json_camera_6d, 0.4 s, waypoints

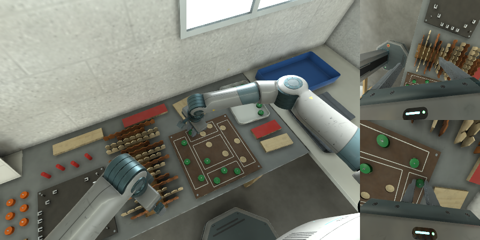R 59 58 965, -3 45 89, -56 -74 36, 29. L -109 254 626, 3 53 85, -76 -54 36, 128. Base. Camera 880, -3 -53 -85
{"right": {"position": [0.059, 0.058, 0.965], "rotation": [-0.827, 0.490, -0.275, -0.561, -0.744, 0.362], "gripper": 0.029}, "left": {"position": [-0.109, 0.254, 0.626], "rotation": [-0.652, 0.653, -0.387, -0.758, -0.541, 0.364], "gripper": 0.128}, "base": [0.000, 0.000, 0.000]}

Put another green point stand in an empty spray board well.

{"right": {"position": [0.058, 0.061, 0.970], "rotation": [-0.827, 0.490, -0.275, -0.562, -0.704, 0.435], "gripper": 0.018}, "left": {"position": [-0.109, 0.254, 0.626], "rotation": [-0.652, 0.653, -0.387, -0.758, -0.541, 0.364], "gripper": 0.128}, "base": [0.000, 0.000, 0.000]}
